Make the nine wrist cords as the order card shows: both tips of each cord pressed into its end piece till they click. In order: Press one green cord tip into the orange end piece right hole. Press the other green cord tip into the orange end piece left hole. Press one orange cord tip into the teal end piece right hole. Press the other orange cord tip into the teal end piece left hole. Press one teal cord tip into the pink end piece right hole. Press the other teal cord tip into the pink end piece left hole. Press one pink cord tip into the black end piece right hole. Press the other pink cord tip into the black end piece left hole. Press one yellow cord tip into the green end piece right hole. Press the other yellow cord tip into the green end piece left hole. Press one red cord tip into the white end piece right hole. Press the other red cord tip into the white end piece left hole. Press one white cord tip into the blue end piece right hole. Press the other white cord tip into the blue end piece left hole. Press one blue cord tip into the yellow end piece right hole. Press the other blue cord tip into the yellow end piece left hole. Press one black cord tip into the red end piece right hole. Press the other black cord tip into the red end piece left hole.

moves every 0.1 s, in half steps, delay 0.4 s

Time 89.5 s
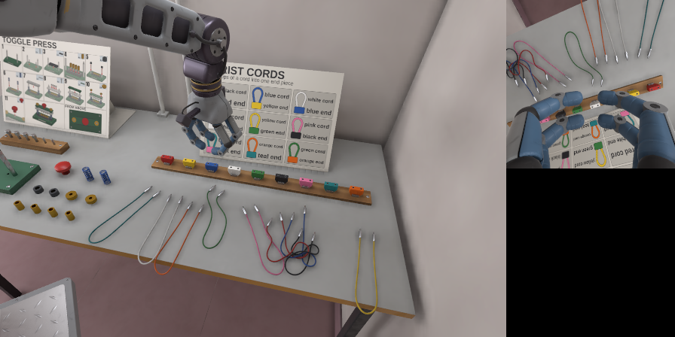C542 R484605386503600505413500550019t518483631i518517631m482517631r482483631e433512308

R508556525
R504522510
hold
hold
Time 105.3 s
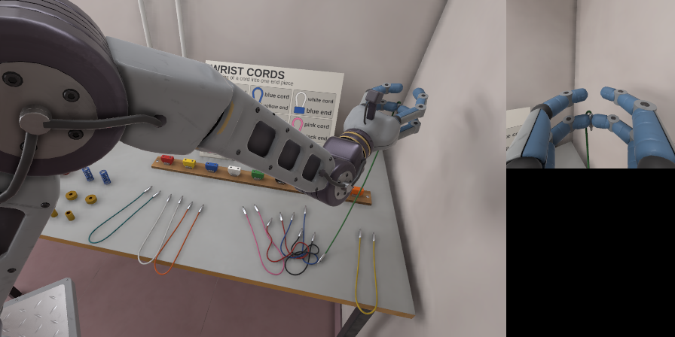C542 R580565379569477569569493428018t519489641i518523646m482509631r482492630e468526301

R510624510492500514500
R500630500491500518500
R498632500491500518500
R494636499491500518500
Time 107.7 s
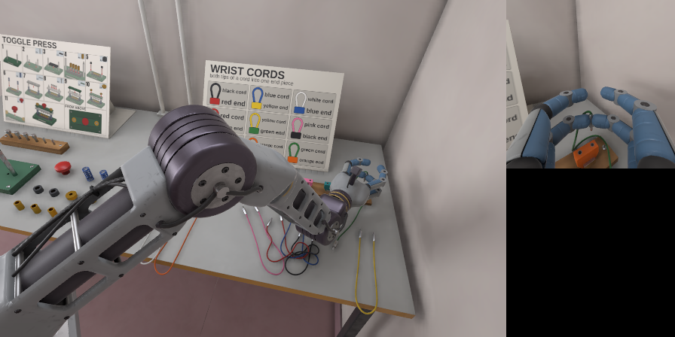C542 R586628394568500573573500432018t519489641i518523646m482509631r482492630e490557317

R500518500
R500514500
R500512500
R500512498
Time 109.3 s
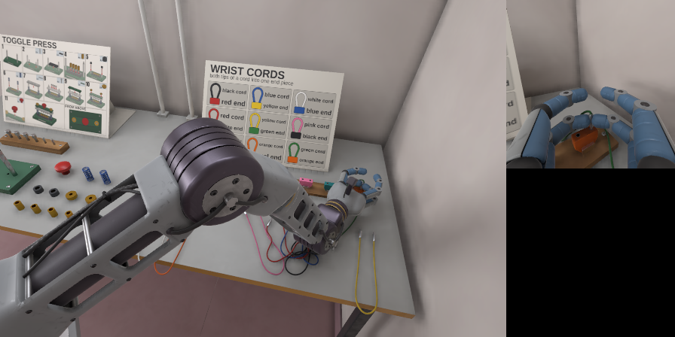C542 R586636394568499573573500432018t519489641i518523646m482509631r482492631e492563318

hold
hold
R500508498i500501500m500480486r500520486
R500500498i500501500m500496498r500504498
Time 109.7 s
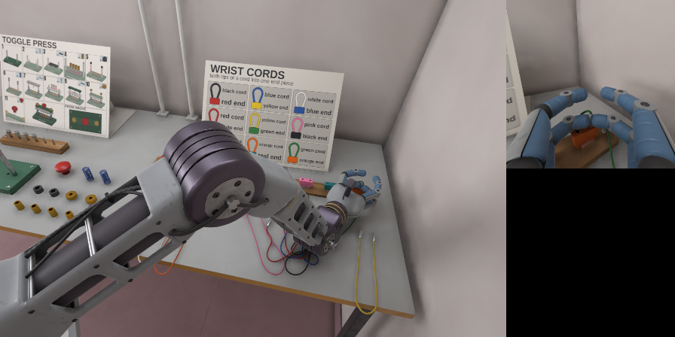C542 R586637394568499573573500432018t519489641i518523646m482509631r482492631e493564318

R500498498t500499500m500499500r500501500
Rm500501500r500499500
R500500498t500498500i500501501
Rt500498500i500502501m500502500r500499500
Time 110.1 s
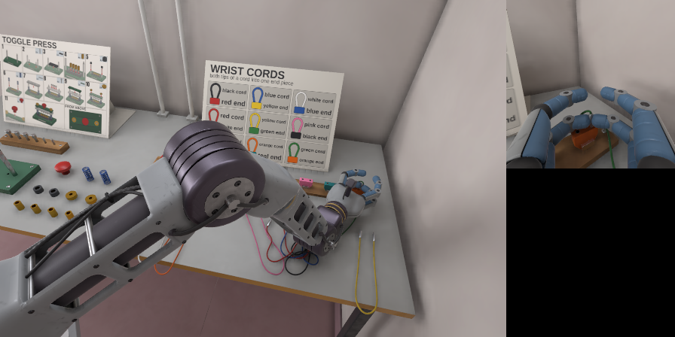C542 R586637394568499573573500432018t519489641i518523646m482509631r482492631e493564318

R498498498t500496499i500506502m500505500r500496500
R495498497t500496495i500515501m500508500r500491499
R488494488t500496492i500518500r500493499
R480494479t500496493i500517500
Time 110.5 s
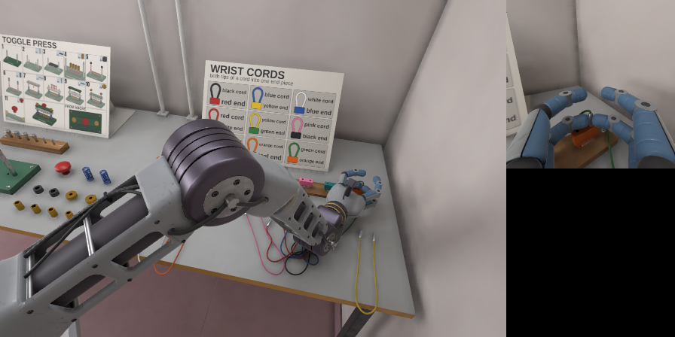C542 R586637393568500573573500432020t518488641i518524646m482510631r482490631e492563318

R480492477t500498495i500511499r500499500
R485490482500500502500t500500497
R485486482498500502500
R481478481496502503500i500500499
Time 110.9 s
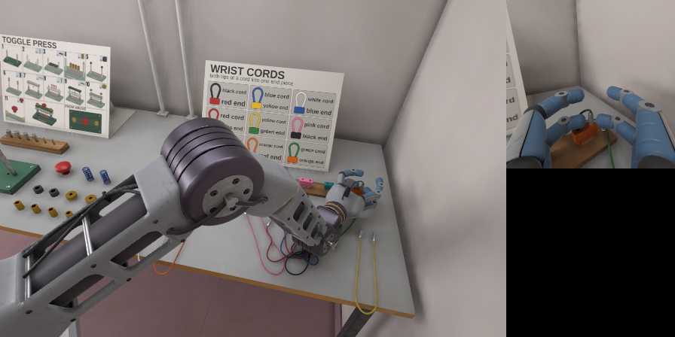C542 R585636392568500573573500432036t518484636i518535647m482516631r482484631e492562318

R482470481493504505500i500499500
R485464484487506508500i500498500
R490460490474508513500i500497499
R493458493462510517500i500497498
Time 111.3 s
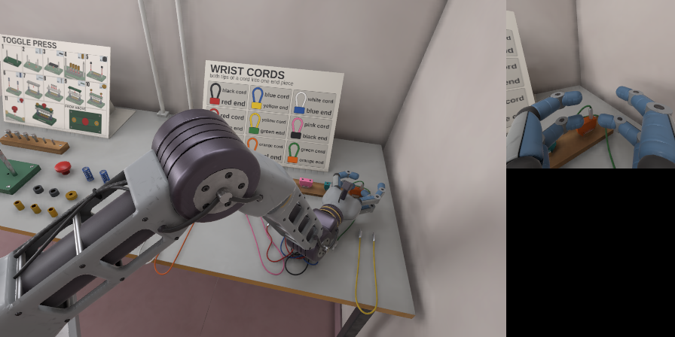C542 R581634388568501573573500432048t518482631i518546647m482518631r482482630e490557315

R495454497459510519500i500497497
R495456497459510519500i500498496
R495456497461510519500i500498496
R495454497461508521500i500498496
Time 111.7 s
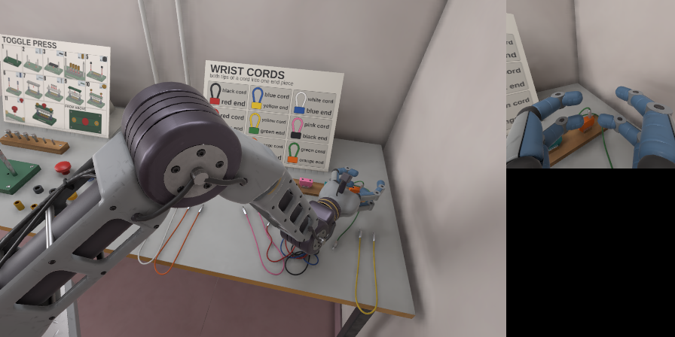C542 R578628385571511570571497429046t518483631i518544646m482518631r482483630e484546313

R497456496460510527500i500497496
R495456493459510531500i500497496
R488462490464508528500i500497496
R486466480471504523500i500498496
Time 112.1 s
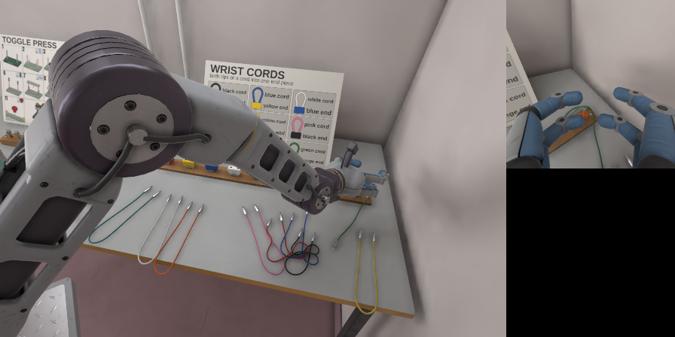C542 R577620384572538558567486427041t518483631i518540642m482518631r482483630e472533310

R484480476474502525500i500498496
R479486473473502531500i500498496
R477494473470502536500i500497496
R477500471470502538500
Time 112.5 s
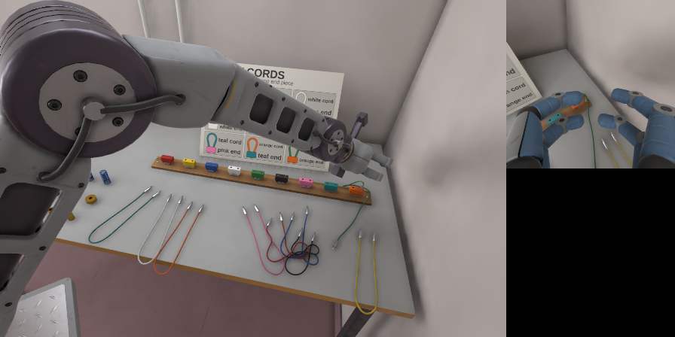C542 R576612382565564540566479428038t518483631i518536637m482518631r482483630e466528310

R479508473471502542500i500497498
R481510471473500543500
R481512473475498543500i500497500
R481512471477498543500i500497500
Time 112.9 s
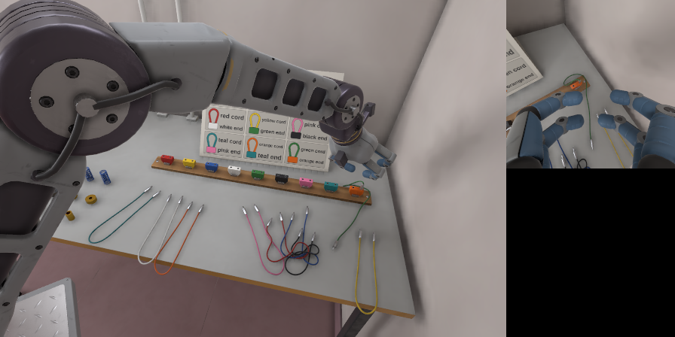C542 R571609376551582526569479431034t518483631i518533632m482518631r482483630e466528310

R483514474479498542500i500497500
R486512478484498537500i500497500
R489510484488498526500i500497500
R494506489493498517500i500497500
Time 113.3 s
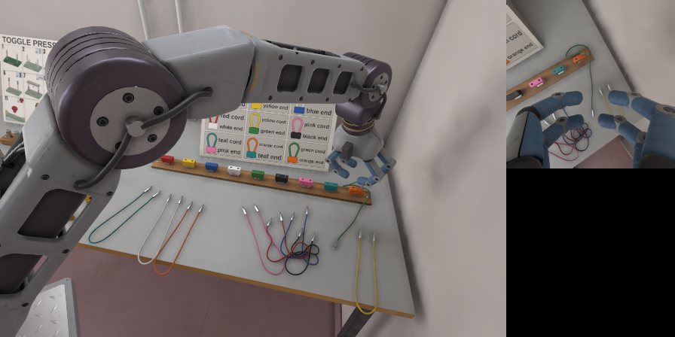C542 R566611370525596509574487435032t518483631i518531631m482518631r482483630e473536313

R497504494i500497500
Ri500497500
Ri500497500
Ri500496500
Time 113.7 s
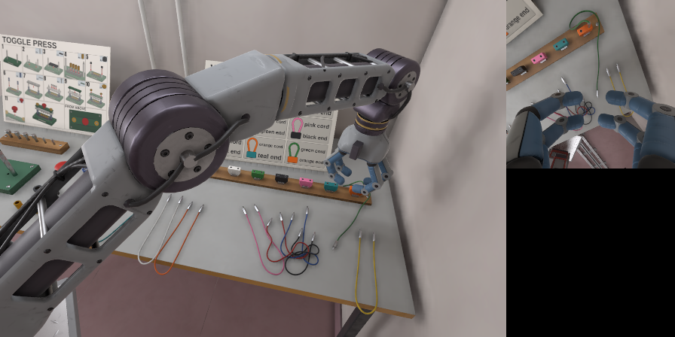C542 R563613365501600498578498437028t518483631i518527631m482518631r482483630e482547317

hold
Ri500497500
Ri500497500
Ri500497500
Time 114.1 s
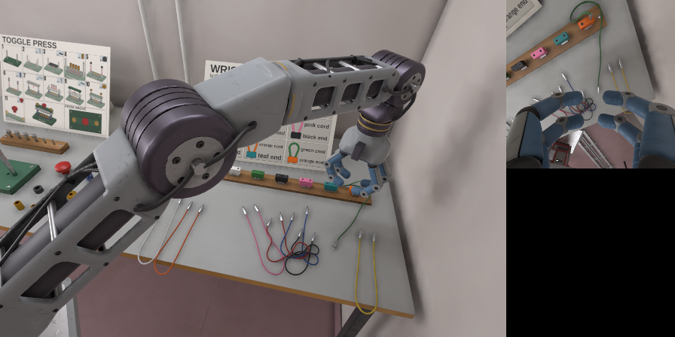C542 R562613365497600496578500437024t518483631i518523631m482518631r482483630e484549317

Ri500497500
R500508498
R501520494500498500500
R502544487502498498500
R505570479503496495500
R503592473
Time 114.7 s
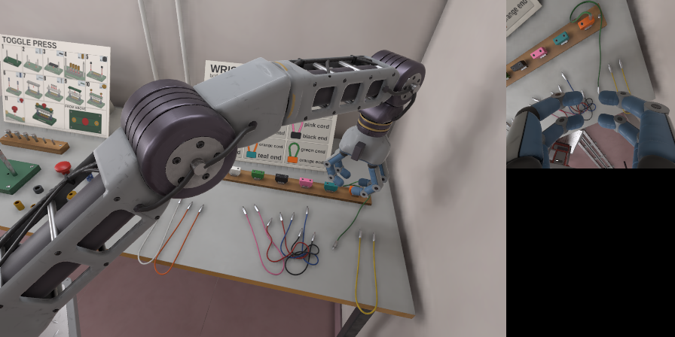C542 R562613365497600496578500437019t518483631i518518630m482518631r482483630e484549317

R503600473501496496500
R504600475500498498500
R504600477498500502500
R503588483499500506500
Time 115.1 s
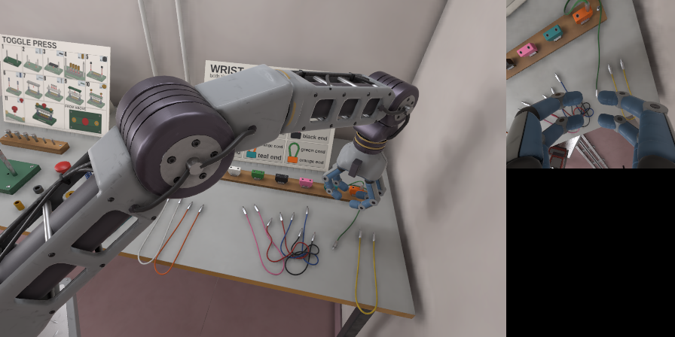C542 R563624362499600497579499439018t518483631i518517630m482518631r482483630e483548316

R501562494499500504500
R500538500498500502500
R500530500
R500526500
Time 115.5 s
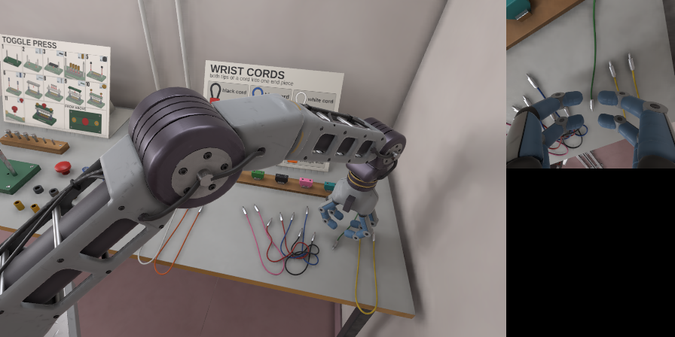C542 R564645357498600496580499439018t518483631i518517630m482518631r482483630e486550315

R500522500
R500516500
hold
hold
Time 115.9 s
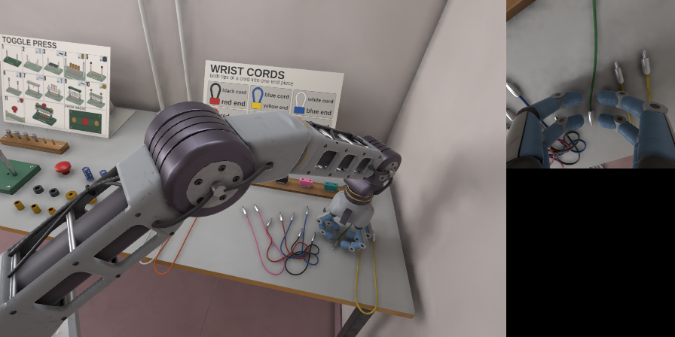C542 R564653356496600496580500440018t518483631i518517630m482518631r482483630e489555316

R498508500
hold
Rt500500501i500499501m500498499r500502500
Rt500503501i500496501m500494499r500505500
hold
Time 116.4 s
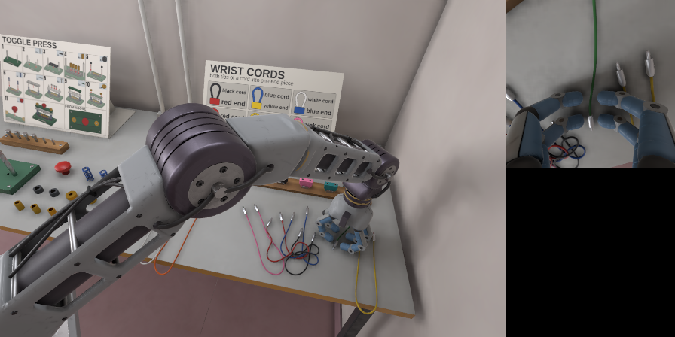C542 R564655356497600496580500440018t518483630i518517630m482518631r482483630e489556316

Rt500503501i500496501m500495500r500505500
Rt500503501i500496501m500495500r500505500
Ri500496501m500495500r500505500
Rt500503501i500496501m500495500r500505500
Rt500503501i500496501m500501500r500501500
Rt500503501i500496501m500501500
